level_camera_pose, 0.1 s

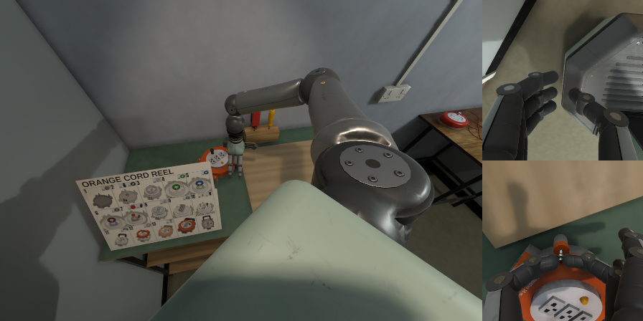R -22 685 535, 0 100 -3, -8 -3 -100, 3, tips 0 -13 129, 23 78 145, 0 8 131, -23 78 145. L -247 1103 -232, 0 100 1, 69 -1 72, 13, tips 0 17 145, 23 -15 147, 0 -15 147, -23 -15 147. Base. Head -46 52. Camera 1538, 0 79 62, 100 0 0
R494671384500600497492497400003t500500500i500500500m500500500r500500500 L438776192500600501569499572013t500500500i500500500m500500500r500500500 B500500500 E500500

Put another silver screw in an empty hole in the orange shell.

R494671384500600497492497400005t500499500m500501500 L438776192500600501569499572014i500499500m500499500r500499500
